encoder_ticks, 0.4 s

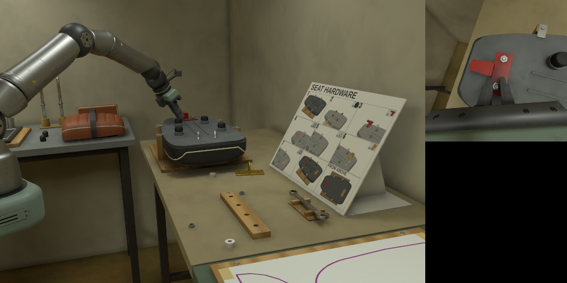R joints -16 55 -2 59 -19 40 39, 807 152 120, 50 -11 -86, -21 -98 0, 13. Torso joints 507. Base. Camera -273 -1050 418, 70 67 -25, 68 -73 -4
1867,2678,2027,2714,1832,2500,2491,13,507,0,0,2048

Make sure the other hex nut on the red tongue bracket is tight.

1865,2669,2026,2723,1830,2498,2490,28,507,0,0,2048
